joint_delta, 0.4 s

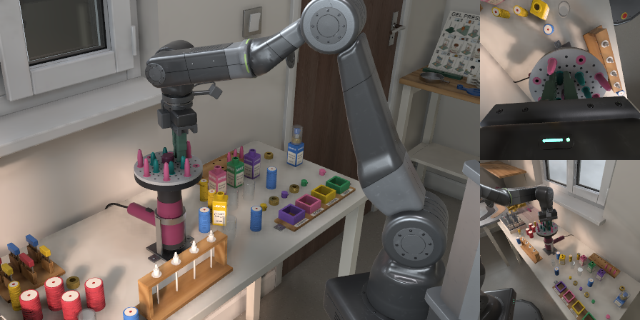R joints -55 34 70 0 76 -46, 425 402 251, 0 0 -100, -98 -18 0, 11. Torso joints 424. Base. Camera -715 583 831, 85 -24 -46, -26 -96 2

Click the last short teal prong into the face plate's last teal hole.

R497512510501479503489 B500500500
